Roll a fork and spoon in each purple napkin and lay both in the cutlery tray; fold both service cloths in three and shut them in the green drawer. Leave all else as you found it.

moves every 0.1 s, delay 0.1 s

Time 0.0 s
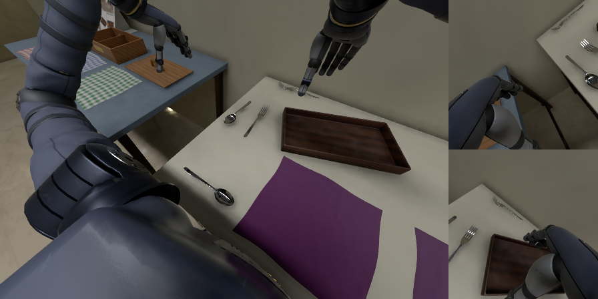C554 R553544337500600500560500580096t515488623i521606624m504606625r487607622l472604602e596513263 L464550374500600500440500420096t515512623i521394624m504394625r487393622l472396602e397554327 E536554

hold
E490499
E467496
E434492
E402489
E381487
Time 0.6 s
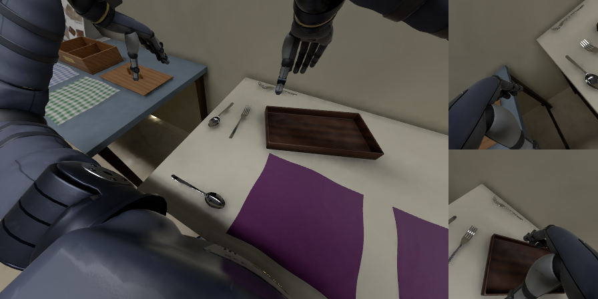C553 R534544344500600500545500589096t515488623i521606624m504606625r487607622l472604602e590513279 L441550366500600500455500411096t515512623i521394624m504394625r487393622l472396602e383555307 E526553

E375486
E385487
E410490
E445494
hold
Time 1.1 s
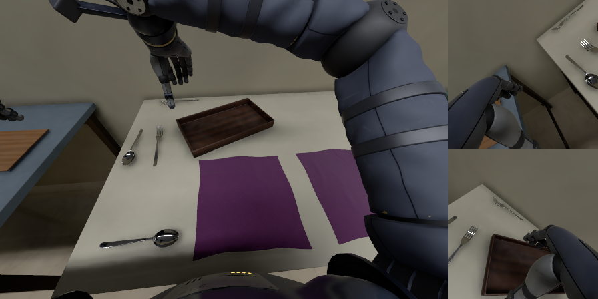C549 R466545342500600500486500599096t515488623i521606624m504606625r487607622l472604602e549514320 L377551307500600500514500401096t515512623i521394624m504394625r487393622l472396602e362556226 E492549

hold
hold
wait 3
E498499
E483496
E453491
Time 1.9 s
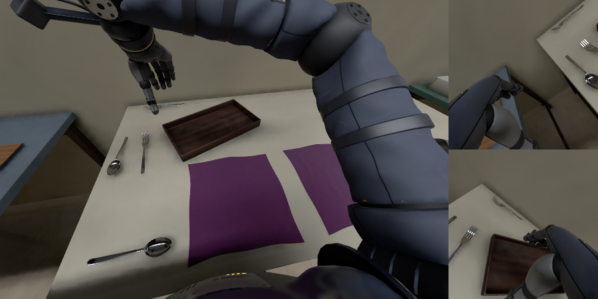C549 R459545340500600500480500598096t515488623i521606624m504606625r487607622l472604602e543514323 L372551299500600500520500402096t515512623i521394624m504394625r487393622l472396602e363556217 E488549

E419485
E391480
E378477
E381478
E401481
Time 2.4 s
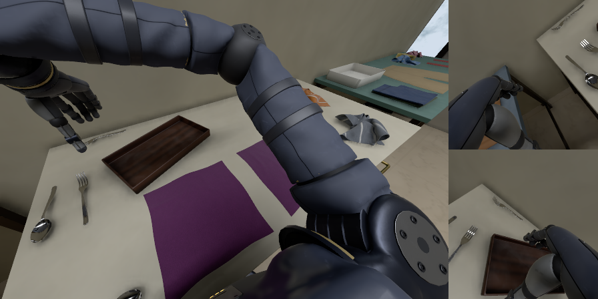C544 R418547311500600500441500581096t515488623i521606624m504606625r487607622l472604602e502516331 L357553238500600500559500419096t515512623i521394624m504394625r487393622l472396602e383557160 E464544

E434488
hold
hold
hold
hold
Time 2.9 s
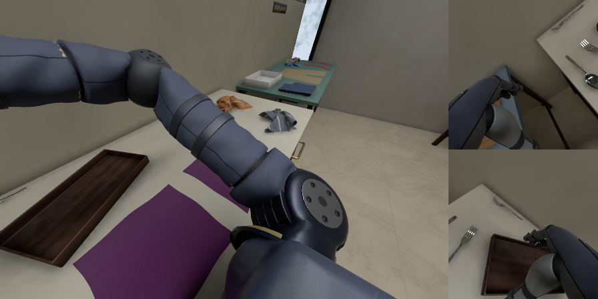C540 R395548276500600500416500555096t515488623i521606624m504606625r487607622l472604602e467517324 L364554185500600500584500445096t515512623i521394624m504394625r487393622l472396602e416559121 E443540

hold
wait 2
E507499
E523498
E547498
E573497
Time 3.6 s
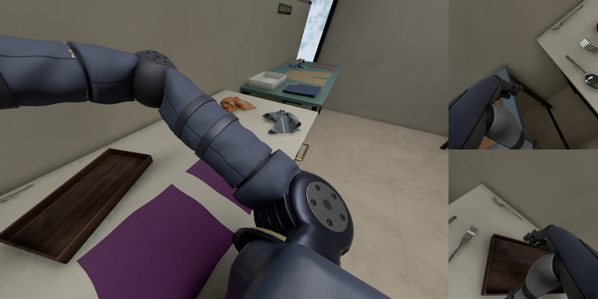C540 R398548281500600500419500559096t515488623i521606624m504606625r487607622l472604602e471517326 L362554192500600500581500441096t515512623i521394624m504394625r487393622l472396602e410559126 E446540

E598496
E621495
E640494
E656493
E667493
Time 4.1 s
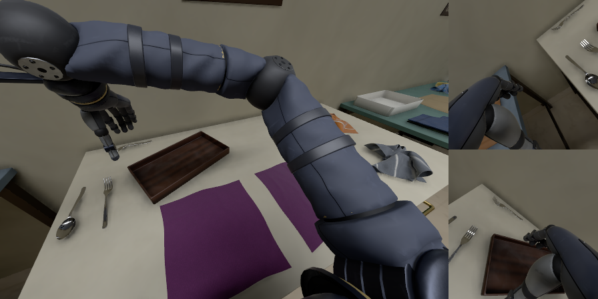C538 R445549331500600500467500594096t515488623i521606624m504606625r487607622l472604602e531517325 L365555278500600500533500406096t515512623i521394624m504394625r487393622l472396602e367559196 E481538

E673492
E673492
E669493
E660493
E646494
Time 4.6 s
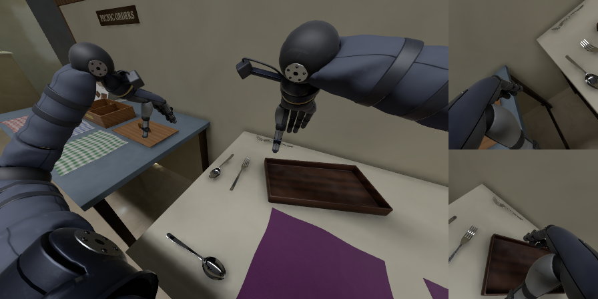C536 R549550334500600500557500582096t515488623i521606624m504606625r487607622l472604602e595518262 L460555369500600500443500418096t515512623i521394624m504394625r487393622l472396602e394560319 E535536

E628494
E606495
E581497
E553498
hold
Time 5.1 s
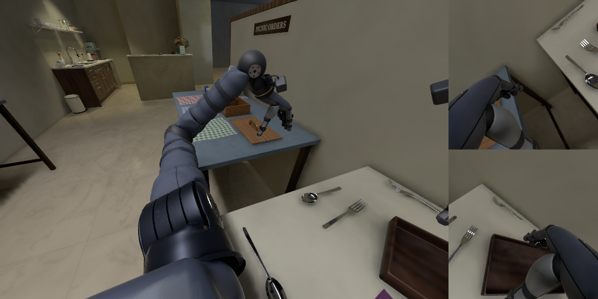C535 R601550286500600500594500533096t515488623i521606624m504606625r487607622l472604602e596519200 L549556366500600500406500467096t515512623i521394624m504394625r487393622l472396602e467560364 E571535

hold
hold
hold
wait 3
E496500
E483500
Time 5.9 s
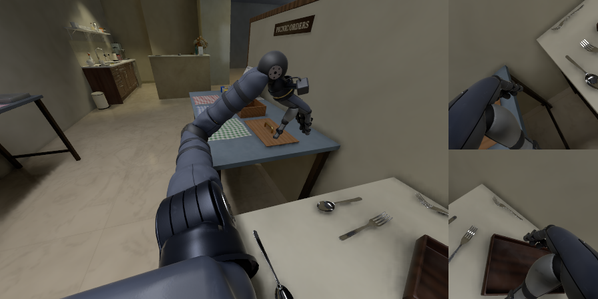C534 R605550279500600500596500527096t515488623i521606624m504606625r487607622l472604602e594519194 L558556363500600500404500473096t515512623i521394624m504394625r487393622l472396602e475561366 E574534

E463499
E438499
E413498
E389498
E368497
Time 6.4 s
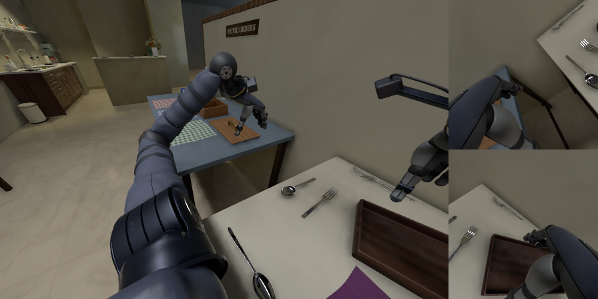C534 R586550307500600500584500554096t515488623i521606624m504606625r487607622l472604602e600519222 L517556373500600500416500446096t515512623i521394624m504394625r487393622l472396602e437561353 E558534

E351497
E338497
E329496
E325496
E325496
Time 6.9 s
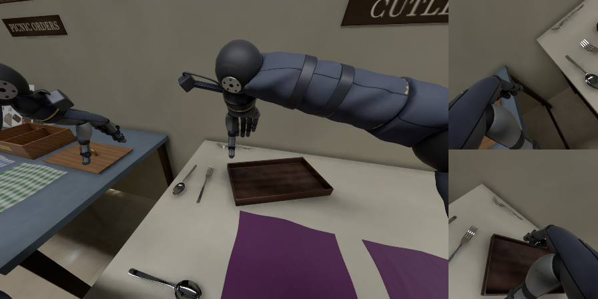C533 R498551344500600500515500599096t515488623i521606624m504606625r487607622l472604602e571519300 L403556335500600500485500401096t515512623i521394624m504394625r487393622l472396602e366561261 E509533

E330497
E339497
E352497
E370497
E391498
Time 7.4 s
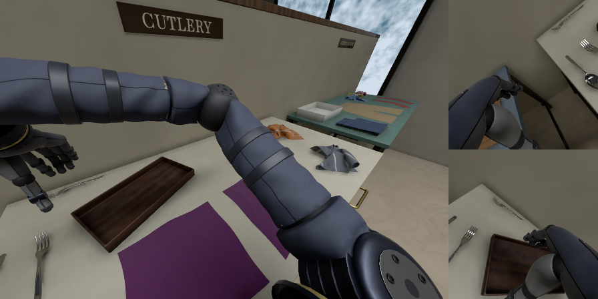C532 R409551298500600500432500573096t515488623i521606624m504606625r487607622l472604602e490520328 L357557218500600500568500427096t515512623i521394624m504394625r487393622l472396602e392561143 E457532

E415498
E441499
E467499
hold
hold
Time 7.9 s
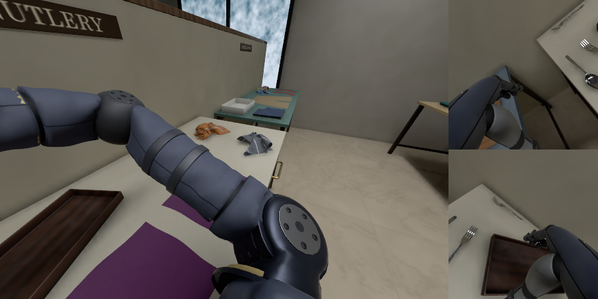C531 R390551258500600500409500542096t515488623i521606624m504606625r487607622l472604602e453520316 L372557164500600500591500458096t515512623i521394624m504394625r487393622l472396602e433562108 E435531

hold
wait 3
E502501
E515503
E540507
E570511
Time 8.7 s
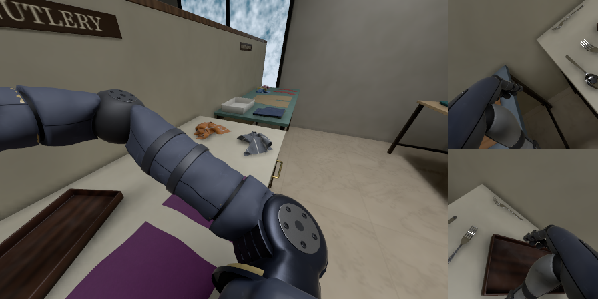C532 R391551261500600500410500544096t515488623i521606624m504606625r487607622l472604602e456520317 L371557167500600500590500456096t515512623i521394624m504394625r487393622l472396602e430561110 E436532

E600516
E626520
E645523
E656525
E658526
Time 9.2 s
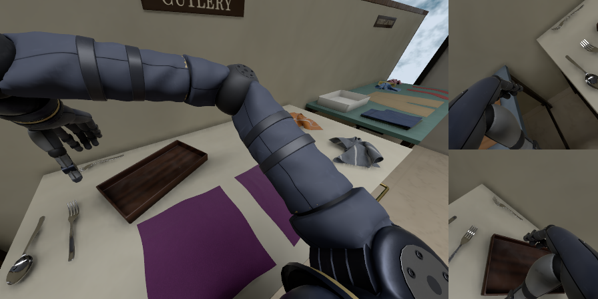C537 R430549320500600500453500588096t515488623i521606624m504606625r487607622l472604602e515518329 L359555256500600500547500412096t515512623i521394624m504394625r487393622l472396602e374559175 E472538

E651525
E636522
E614518
E585513
E552508
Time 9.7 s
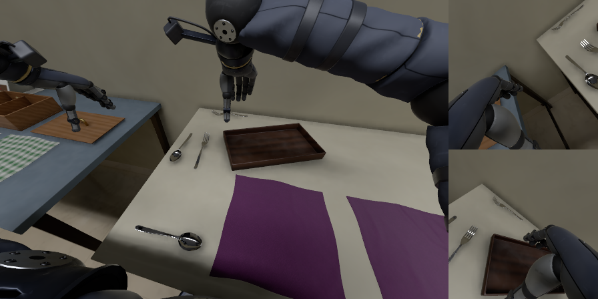C545 R512547346500600500527500596096t515488623i521606624m504606625r487607622l472604602e580515293 L416553349500600500473500404096t515512623i521394624m504394625r487393622l472396602e371557280 E515545

hold
hold
hold
hold
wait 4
Le504507506
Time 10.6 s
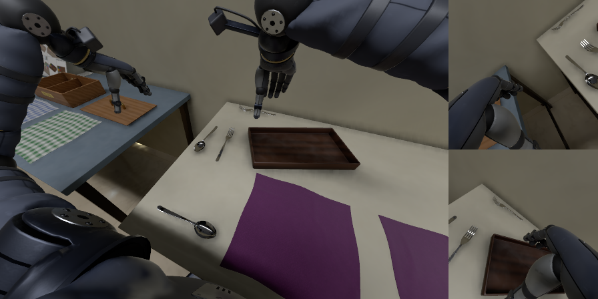C546 R527546344500600500539500592096t515488623i521606624m504606625r487607622l472604602e587515282 L432552359500600500461500408096t515512623i521394624m504394625r487393622l472396602e378557297 E523546

Le506511509
Le508511511
Le508512511
L506501503t500494501i500506501m500507500r500507500l500505503e507506510
L521504513501500500500t500489501i500512501m500512500r500512500l500509505e508498513
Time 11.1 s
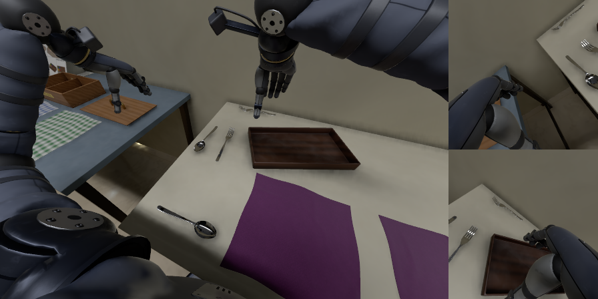C546 R527546344500600500539500592096t515488623i521606624m504606625r487607622l472604602e587515282 L432552359500600500461500408096t515512623i521394624m504394625r487393622l472396602e382562302 E523546

L533507522502500499500t500488501i500514501m500512500r500512500l501509504e514499521
L538509525t500488500i500511500m500512500r500512500l501510504e525510531
L539509525502500499500t500488500i500511500m500512500r500512500l500508503e535515536
L539508525t500488500i500511500m500512500r500512500l500513502e532513530
L538509524502500499500t500488500i500511500m500512500r500512500l500514501e530509525
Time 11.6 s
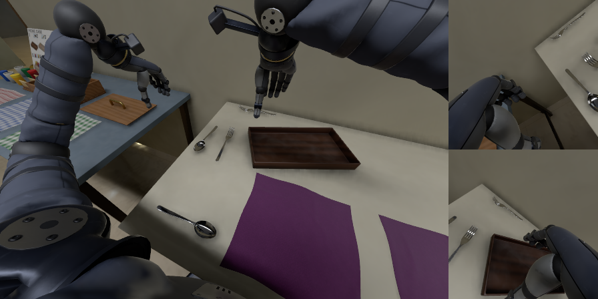C546 R527546344500600500539500592096t515488623i521606624m504606625r487607622l472604602e587515282 L449556370501600502461503408066t515494624i521413626m504412625r488412622l472410609e393565315 E523546

L537509523503500499500t500489500i500512500m500512500r500512500e530509522
L536510522t500490500i500511500m500512500r500511500l500509499
L536510522502500499500t500491500i500506500m500505500r500505500l500503500
L535509521503500499500t500497500i500503500m500504500r500504500l500504500
L534509519t500497500
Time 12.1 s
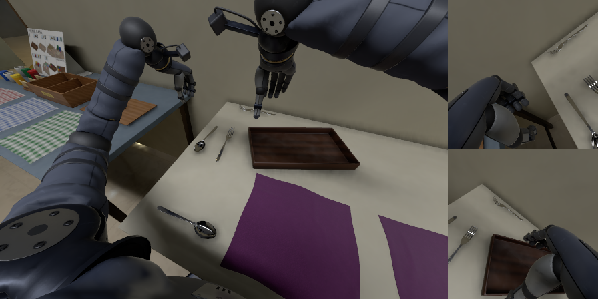C546 R527546344500600500539500592096t515488623i521606624m504606625r487607622l472604602e587515282 L470561384502600505461506408032t515478625i521430626m504430625r488429622l472427609e410570328 E523546

L533510519502500499500t500496499i500504499m500503499
L532510518503500499500t500499500i500501500m500501500
L532510517
L531510517502500499500t500501500m500499500
L530510516
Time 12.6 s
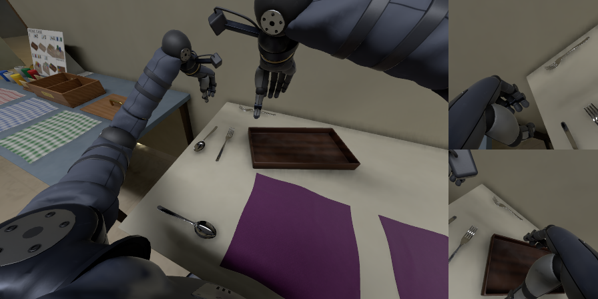C546 R527546344500600500539500592096t515488623i521606624m504606625r487607622l472604602e587515282 L488567394503600509461510408027t515475624i521432626m504432625r488431622l472429609e425572334 E523546

L530510515502500499500
L530510515502500499500
L529511515502500499500
L528511514502500499500
L528510514502500499500
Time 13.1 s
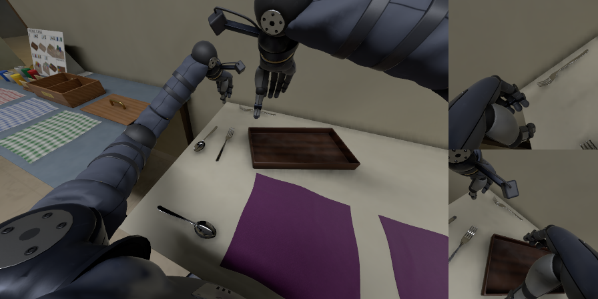C546 R527546344500600500539500592096t515488623i521606624m504606625r487607622l472604602e587515282 L505573403505599512461513409028t515475624i521432626m504432625r488431622l472429609e439573337 E523546

L528510514502500499500
L527511513502500499500
L527511512
L526511512502500499500
L526511511
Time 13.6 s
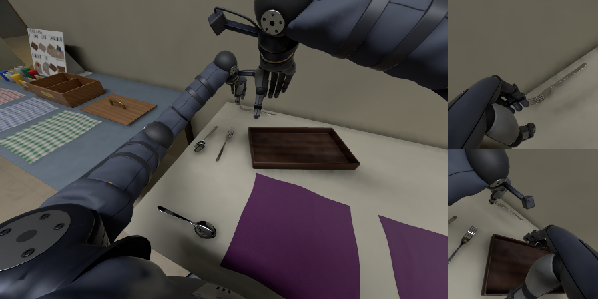C546 R527546344500600500539500592096t515488623i521606624m504606625r487607622l472604602e587515282 L521579411506599514461515409028t515475624i521432626m504431625r488431622l472429609e452572338 E523546

L525511510502500500500
L524511510502500499500
L523511510502500499500
L523512509
L523512508502499499500e518492499
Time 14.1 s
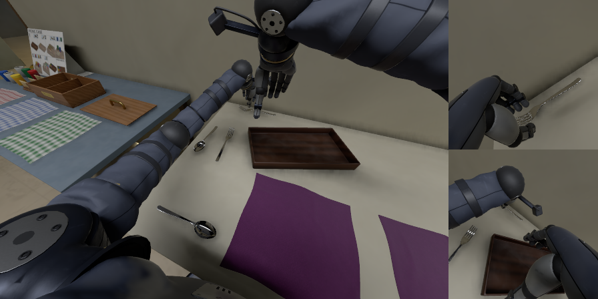C546 R527546344500600500539500592096t515488623i521606624m504606625r487607622l472604602e587515282 L534585417507598517461518410028t515475624i521432626m504431625r488431622l472429609e465571338 E523546

L520510506
L511505503
L503501501501500500500
hold
hold
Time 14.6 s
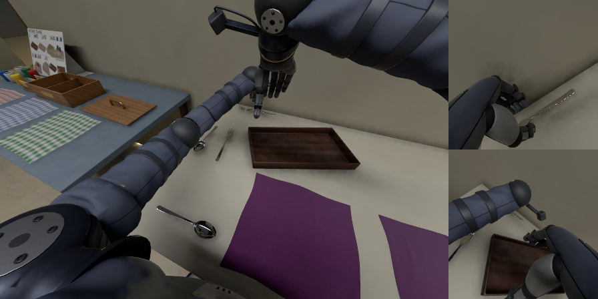C546 R527546344500600500539500592096t515488623i521606624m504606625r487607622l472604602e587515282 L543589420508598519462520410028t515475624i521432626m504431625r488431622l472429609e472568337 E523546

L502504502499500500500t500497500i500503499m500503500r500503500l500503500
L503507505498500501500t500493499i500505499m500501500
L503508505498500501500t500498500i500502500m500502500l500503500
L503508504498499500500t501493498i500503499m500502499
L502507504498499501500t501484496i500508498m500505499
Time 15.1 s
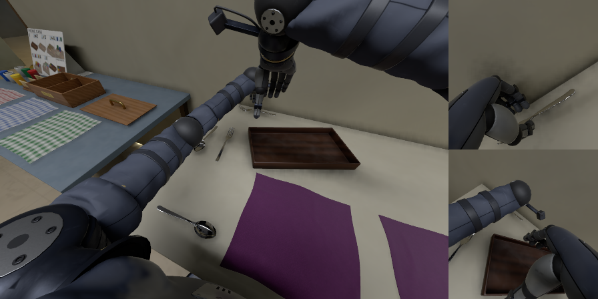C546 R527546344500600500539500592096t515488623i521606624m504606625r487607622l472604602e587515282 L543592422507598517462518409021t515470624i521436625m504433625r488434622l472432610e475566336 E523546

L502506504t500499500i500501500m500500501
L502506502498500501500t500496499i500502500m500501500
L501507502498499501500t499511503i500494502m500498501
L501506502i500496501
L501506501
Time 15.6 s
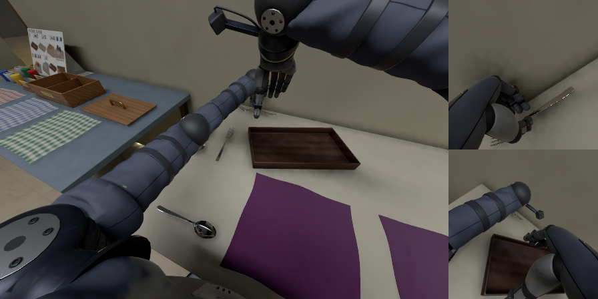C546 R527546344500600500539500592096t515488623i521606624m504606625r487607622l472604602e587515282 L545596423505599513463514408012t515464623i521438625m504436625r488434622l472432610e480563335 E523546

L500506501
L500506501
L500505500
L501505500
L500503500
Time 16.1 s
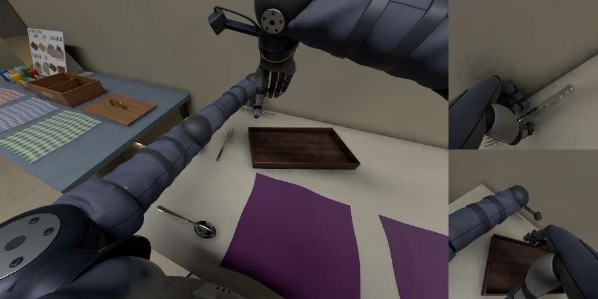C546 R527546344500600500539500592096t515488623i521606624m504606625r487607622l472604602e587515282 L545599424505599513463514408022t515472625i521435625m504434625r488434622l472432610e481564335 E523546

hold
hold
Lt501495500i500504500m500505500r500504500l500505500
Lt500494500i500505500r500505500l500506500
Li500505500m500506500r500505500l500506500
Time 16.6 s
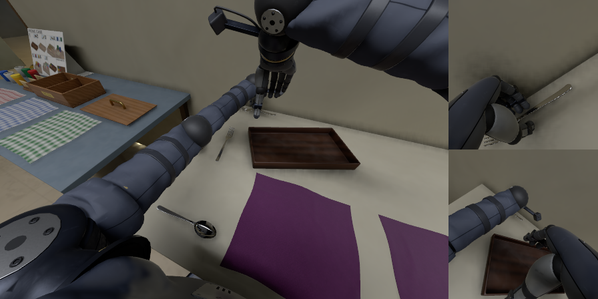C546 R527546344500600500539500592096t515488623i521606624m504606625r487607622l472604602e587515283 L545599424505599513463514408017t515469624i521437625m504437626r488436622l472435610e481564335 E523546

Lt500495500i500505500m500506500r500505500l500506500
Lt500496500i500505500m500506500r500505500l500506500
Lt500496500i500506500m500506500r500505500l501506500
Lt500495500i500506500m500506500r500505500l501505500
Lt500498499i500502499m500502499r500507500l500505500
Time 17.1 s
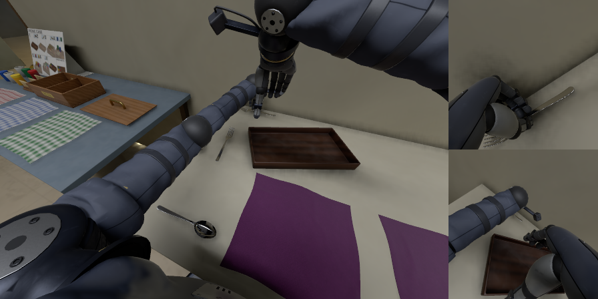C546 R527546344500600500539500592096t515488623i521606624m504606625r487607622l472604602e587515283 L545600424505599513463514408004t515464625i521444626m504445626r487444622l472445610e481564335 E523546

Lt501493497i500503498m500502498r500502499
Lt501487495i499505497m500503497r500502499
Lt502485495i499506498r500502499
Lr500502499
Lt501487496r501502499
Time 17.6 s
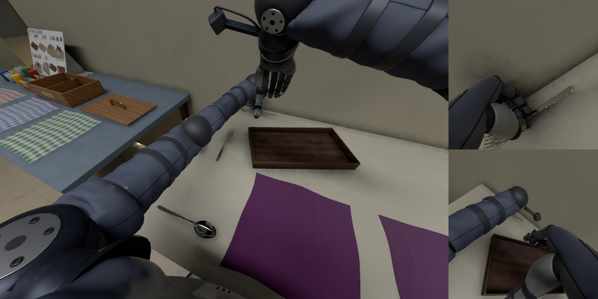C546 R527546344500600500539500592096t515488623i521606624m504606625r487607622l472604602e587515283 L545600424505599513463514408002t515463624i521445625m504445625r487446622l472449610e481564335 E523546

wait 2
L500498500
L500495500
L499492500t500491497i500505498r500501499
L499491499t501498499i500502499m500501500l500501500
L497488498499500500500t501498499i500503499l501498500
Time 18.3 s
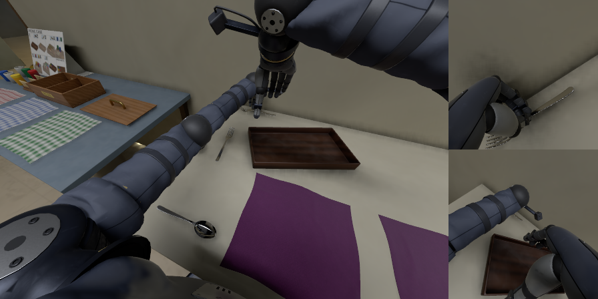C546 R527546344500600500539500592096t515488623i521606624m504606625r487607622l472604602e587515282 L545598424505599513463514408000t515457623i520447625m504448624r488448621l472449610e481564335 E523546

L494487496t501496499i500504499m500501500
L490487494498501500500t501494499
L485488493498501501500t501493498i500505498m500501500
L479487492498501501500t501492497i500506498m500502500
L475487490t501492497
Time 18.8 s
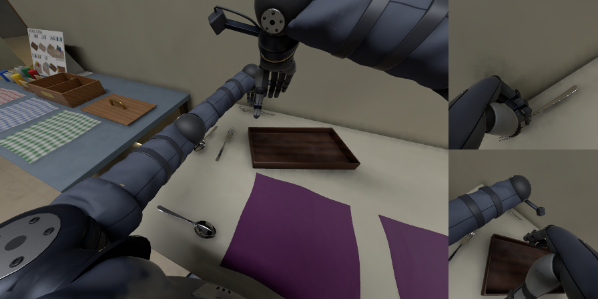C546 R527546344500600500539500592096t515488623i521606624m504606625r487607622l472604602e587515282 L540591421504599511462512408000t515457623i521447625m504448624r488447621l473447610e475564337 E523546

L472485489498500501500t501500500i499502499m500501500r500499501
L469485487t500501500i499502499
L466484486498501501500e465503503
L475489490
L490495496
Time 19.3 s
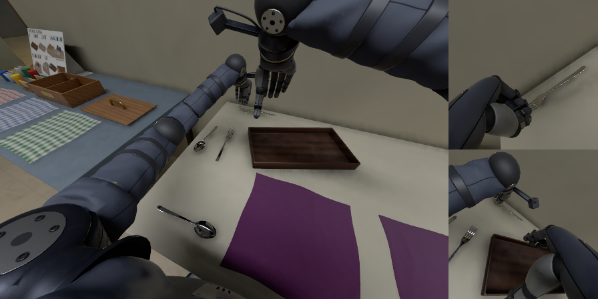C546 R527546344500600500539500592096t515488623i521606624m504606625r487607622l472604602e587515282 L524583415503600508461509408000t515458623i521447625m504449625r488446622l473447610e458569339 E523546

L500500499499500500500
Lr500501500
hold
L499499500
Lt500500501i500499501
